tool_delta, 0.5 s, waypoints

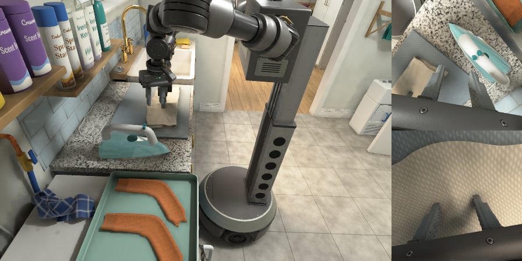R -144 649 1088, -1 100 0, -1 0 100, 53. L -133 444 758, -9 100 0, -86 -7 -50, 40. Base. Camera 681, 3 61 80, 100 -5 0

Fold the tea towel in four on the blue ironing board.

R499501503500499500476 L500501500 B500500500
